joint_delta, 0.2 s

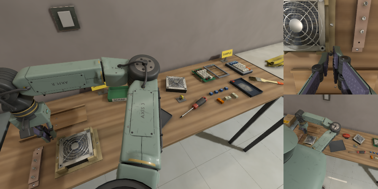R joints 30 101 -81 117 -76 92 -94, 592 214 85, 0 1 -100, -5 100 1, 8. Torso joints 610. Base. Head -20 44. Camera 233 -28 544, 68 -25 -70, -34 -94 0

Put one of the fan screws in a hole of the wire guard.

R527493497512495500484498 B500500500
